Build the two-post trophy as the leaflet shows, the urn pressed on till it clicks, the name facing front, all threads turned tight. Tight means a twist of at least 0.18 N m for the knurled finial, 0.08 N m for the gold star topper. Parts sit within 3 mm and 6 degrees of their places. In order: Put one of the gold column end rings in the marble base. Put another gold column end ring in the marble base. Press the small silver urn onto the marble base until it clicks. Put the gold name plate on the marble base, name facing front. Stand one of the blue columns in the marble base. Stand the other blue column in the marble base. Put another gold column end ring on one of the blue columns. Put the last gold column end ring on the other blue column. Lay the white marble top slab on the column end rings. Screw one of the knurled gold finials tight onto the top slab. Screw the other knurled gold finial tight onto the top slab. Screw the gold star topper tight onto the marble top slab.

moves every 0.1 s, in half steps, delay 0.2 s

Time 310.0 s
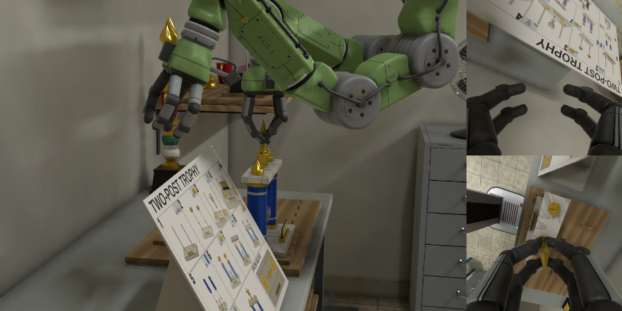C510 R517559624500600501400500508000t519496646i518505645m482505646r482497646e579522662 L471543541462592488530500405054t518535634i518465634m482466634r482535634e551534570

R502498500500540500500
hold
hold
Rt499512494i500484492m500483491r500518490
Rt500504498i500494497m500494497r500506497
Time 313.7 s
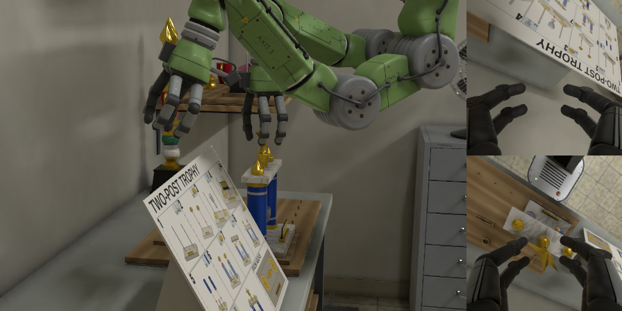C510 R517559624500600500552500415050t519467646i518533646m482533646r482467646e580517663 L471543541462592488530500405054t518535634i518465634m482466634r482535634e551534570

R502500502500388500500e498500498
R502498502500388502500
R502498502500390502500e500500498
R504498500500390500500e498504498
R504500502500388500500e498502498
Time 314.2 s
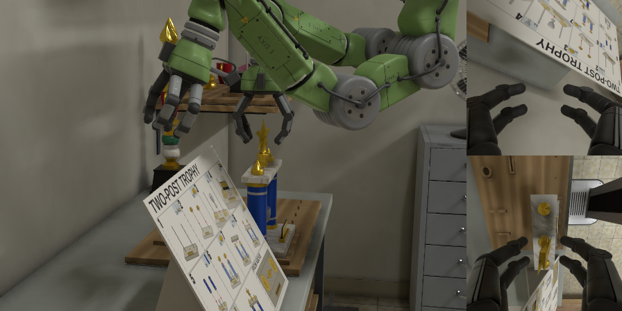C510 R517559624500600500600500501050t519467646i518533646m482533646r482467646e580516663 L471543541462592488530500405054t518535634i518465634m482466634r482535634e551534570

R502498502500388500500e498496500
R502500502500388500500e498500498
R502498502500388500500e498502498
R502498502500388500500e500500500
R502498502500390500500e500498500
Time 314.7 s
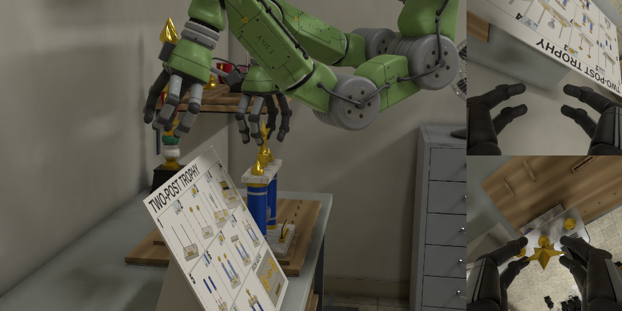C510 R517559624500600500550499587050t519467646i518533646m482533646r482467646e580516663 L471543541462592488530500405054t518535634i518465634m482466634r482535634e551534570

R504500502498388500500e500500500
R504500502498388500500e500502500
R502498502500388500500
R502498502500392500500e500490500
R502498502500408500500e500500500
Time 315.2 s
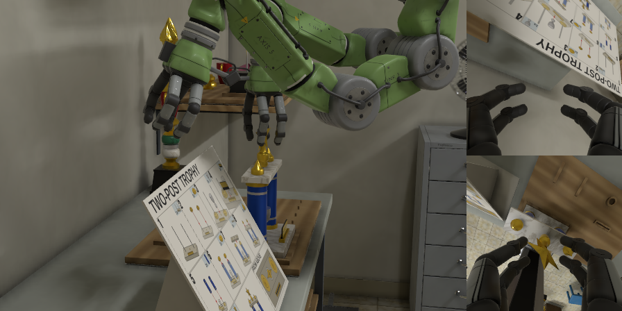C510 R517559624500600500451500587050t519467646i518533646m482533646r482467646e580515663 L471543541462592488530500405054t518535634i518465634m482466634r482535634e551534570

R502500502500428500500e502494502
R504500500500460500500
R504498500500486500500
hold
R502498502
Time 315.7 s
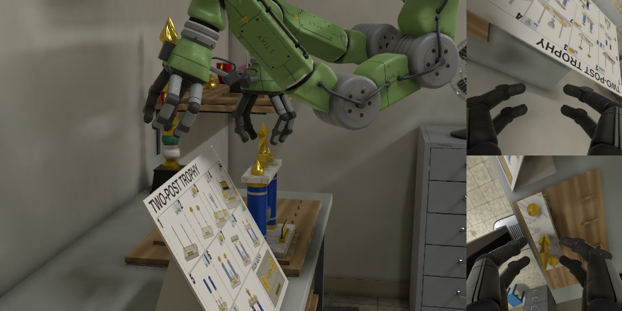C510 R517559623500600501413500549050t519467646i518533646m482533646r482467646e581514663 L471543541462592488530500405054t518535634i518465634m482466634r482535634e551534570

Rt500503500i500497500m500498500r500502500
Rt500505500i500495500m500496500r500504500
Rm500496500
R502498502500502500500t500505500i500495500m500495500r500504500
Rt500505500i500495500m500496500r500504500
Rt500505500i500495500m500496500r500504500
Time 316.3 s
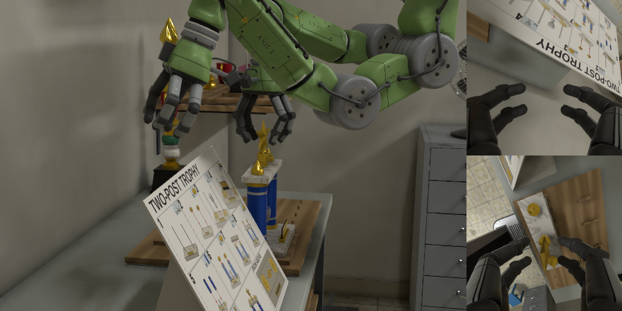C510 R517559623500600501413500550041t519472647i518529646m482529646r482471646e580513663 L471543541462592488530500405054t518535634i518465634m482466634r482535634e551534570

R502500502498502502500t500505500i500495500m500496500r500504500
Rt500505500i500495500m500496500r500504500
R504498502500502500500t500505500i500495500m500496500r500504500
Rt500505500i500495500m500496500r500504500
R502498502t500505500i500495500m500496500r500504500
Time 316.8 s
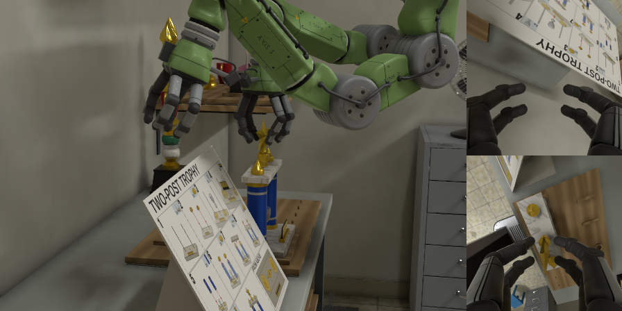C510 R517559624500600500414500551024t519480646i518521646m482523646r482477646e581514664 L471543541462592488530500405054t518535634i518465634m482466634r482535634e551534570

R502500502500502500500t500505500i500495500m500496500r500504500
Rt500505500i500495500m500496500r500504500
Rt500505500i500495500m500496500r500504500
Rt500505500i500495500m500496500r500504500
R502498502500502500500t500505500i500495500m500496500r500504500
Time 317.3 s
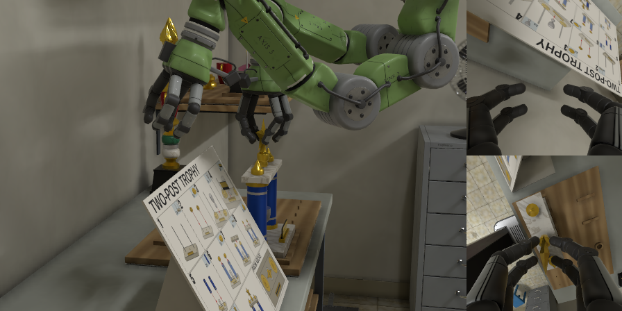C510 R517559624500600500415500552010t519488646i518514647m482517646r482482646e581514664 L471543541462592488530500405054t518535634i518465634m482466634r482535634e551534570

R502498502500506500500t500505500i500495500m500496500r500504500
R504498502500524500500t500505500i500495500m500496500r500504500
R504498502500548500500t500504500i500495500m500496500r500504500
R502500502500576502500t499500500i500495500m500496500r500504500
R500500502500598502500m500496501r500504501
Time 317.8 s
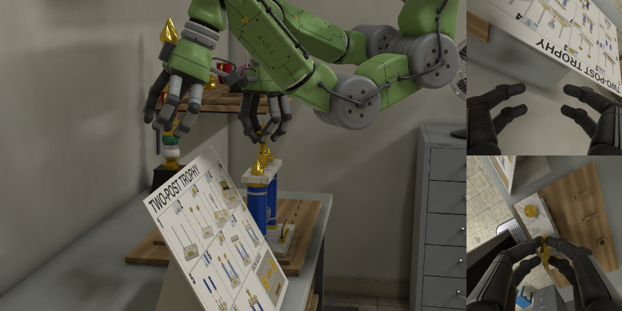C510 R517559623500600500426500567000t519493647i518508647m482512646r482487646e580515663 L471543541462592488530500405054t518535634i518465634m482466634r482535634e551534570

R502500502500608500500t500499499i500500499m500496500r500504500
R502500502500612500500m500501500r500505500
R502500502500612500500t500502499i500498499m500498499r500501499e496512498
R504500502500612500500t500509497i500489496m500490496r500509496e498502500
R504498502500612500500t500515494i500480491m500480491r500517491e500500500
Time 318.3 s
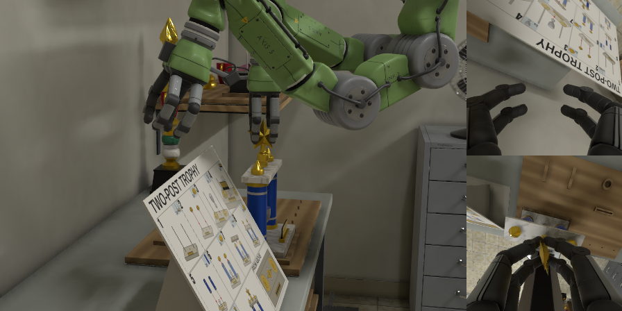C510 R517559623500600500514500599000t519491647i518506646m482510647r482493646e579519663 L471543541462592488530500405054t518535634i518465634m482466634r482535634e551534570

R504498502500610500500t500518491i500476486m500476487r500522488e500500500
R504498502500610500500m500479488r500519489e500500500
R504498502500612500500m500480489e498498500
R502498502500612500500e498498500
R502498502500612500500e498498500
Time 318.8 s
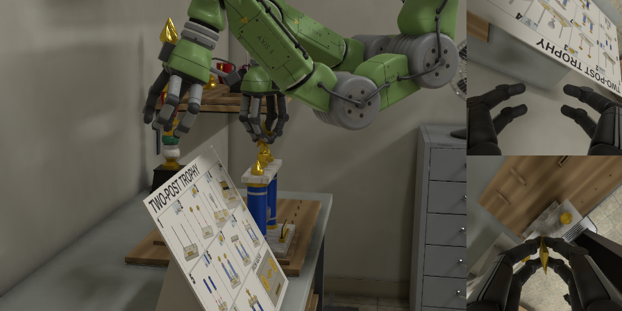C510 R517560624500600500592500539000t519494646i518503646m482505645r482496645e579520663 L471543541462592488530500405054t518535634i518465634m482466634r482535634e551534570

R504498502500612500500e498500500
R504498502500612500500e498500500
R504498502500610500500e500500500
R504498502500610500500e498500500
R504498502500612500500e498500500
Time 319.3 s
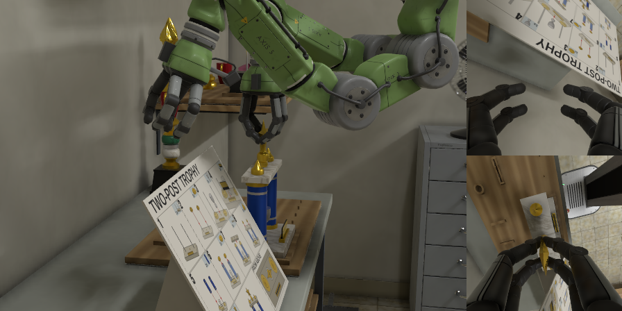C510 R517560623500600500574500433000t519494646i518503646m482505645r482496645e579519663 L471543541462592488530500405054t518535634i518465634m482466634r482535634e551534570

R504498502500612500500e498500500
R504498502500612502500e500500500
R504498502500612502500e500500500
R504498502498612500500e498500500
R504498502498612500500e498500500
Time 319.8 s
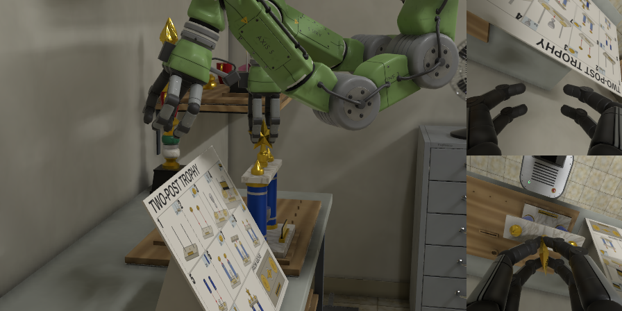C510 R516560623500600501491501400000t519494646i518503646m482505645r482496645e579520663 L471543541462592488530500405054t518535634i518465634m482466634r482535634e551534570

R504498502500612500500e498500500
R504498502500612500500e500500500
R504498502500610500500e500500500
R504498502500610502500
R504498502500612502500e496514496
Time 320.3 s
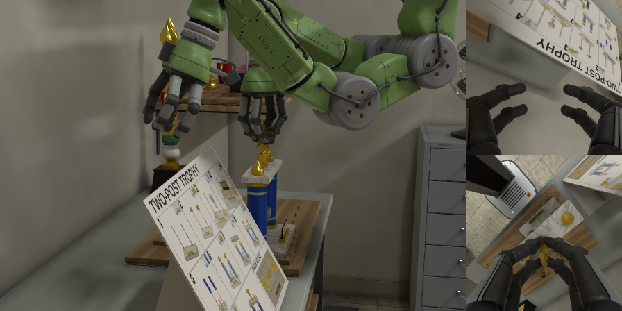C510 R516560624500600500410500457000t519494646i518503646m482505645r482496645e579520663 L471543541462592488530500405054t518535634i518465634m482466634r482535634e551534570

R504498502500610500500
R504498502500594500500
R504498500500572500500
R504498500500540500500
R504498502500514500500
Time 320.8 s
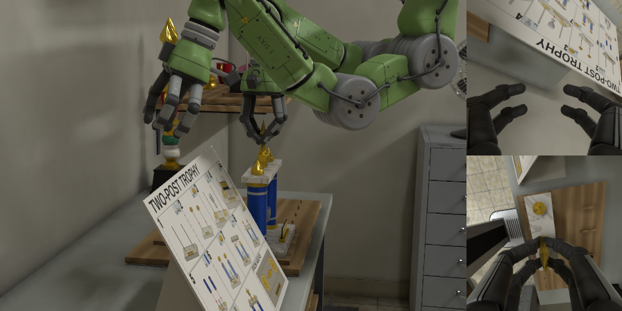C510 R516560624500600500410500543000t519494646i518503646m482505645r482496645e578524662 L471543541462592488530500405054t518535634i518465634m482466634r482535634e551534570

hold
Rt499515492i501479488m501483491r501516492
Rt499512494i500483491m500486493r500513493
Rt500504498i500494497m500495498r500505498
Rt500499500i500501500m500501500r500499500
R504498500500498500500t500499500i500501500m500501500
Rt500498500i500501500m500501500r500498500
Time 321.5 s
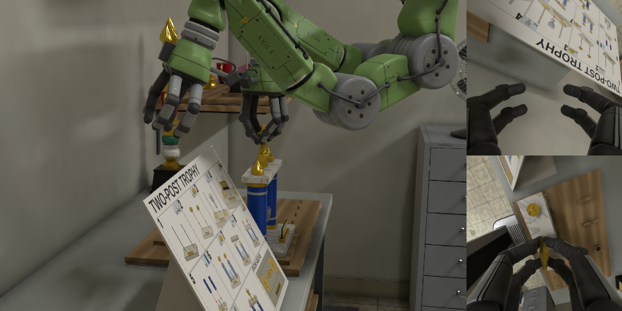C510 R517560624500600500413500549000t519493646i518505646m482507646r482495645e578524662 L471543541462592488530500405054t518535634i518465634m482466634r482535634e551534570

R504500502500498500500t500498500i500501500m500502500r500498500
Rt500494500i500507500m500505500r500494500
R502498502500498500500t500489500i500515500m500513500r500487501
R502498502t500485500i500523499m500518500r500482501
R502498502500498500500t500482500i500521500m500520500r500479501
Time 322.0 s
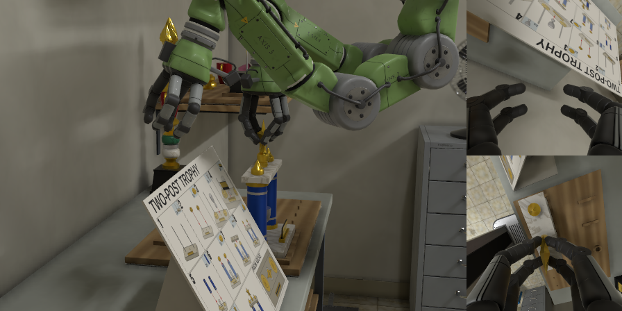C510 R517560624500600500412500547008t519487646i518511646m482512646r482489645e578524662 L471543541462592488530500405054t518535634i518465634m482466634r482535634e551534570

Rt500485500i500516500m500515500r500483500
Rr500489500
R502498502500498500500i500503500
hold
hold
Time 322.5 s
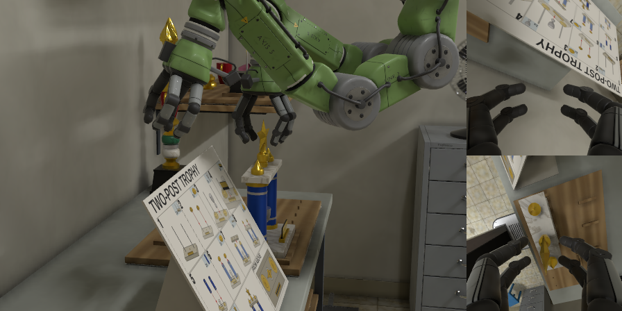C510 R517560624500600500411500546050t519467647i518533646m482532646r482468646e578524662 L471543541462592488530500405054t518535634i518465634m482466634r482535634e551534570

hold
R502498502500498502500
hold
R504500502500494500500
R504500502500476500500
R502498502500454500500
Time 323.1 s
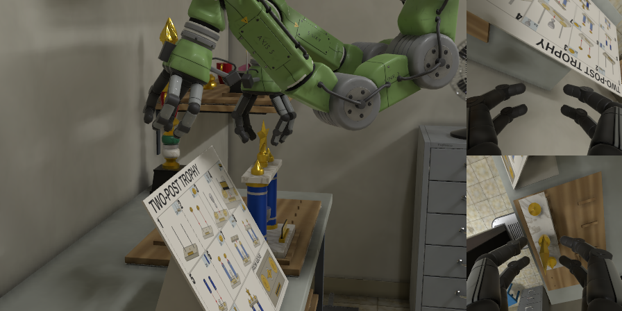C510 R517560624500600500410500544050t519467647i518533646m482533646r482467646e578524662 L471543541462592488530500405054t518535634i518465634m482466634r482535634e551534570

R502498502500426500500
R502500502500402500500e504476502 Le498502500
R502500502500390500500
R502498500500388500500
R504500502500390500500
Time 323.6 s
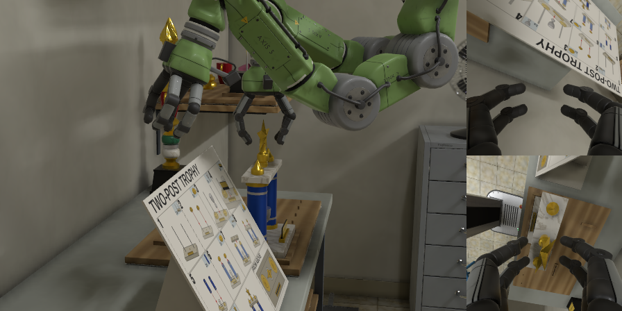C510 R517560624500600500404500473050t519467647i518533646m482533646r482467646e579519663 L471543541461592488530500405054t518535634i518465634m482466634r482535634e551534570

R504498502500390500500
R502498502500390500500e500494500
R502498502500388500500
R502498502500388500500e498498498
R502498502500388500500e498500498
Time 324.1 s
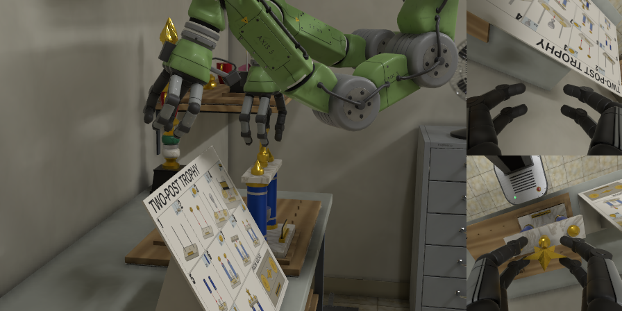C510 R517560624500600500474500404050t519467647i518533646m482533646r482467646e580516663 L471543541462592488530500405054t518535634i518465634m482466634r482535634e551535570

R502500502500388500500e498502498
R504498500500390500500e498498498
R504498500500390500500e498500498
R502498502500388500500e498500498
R502500502500388500500e498500498
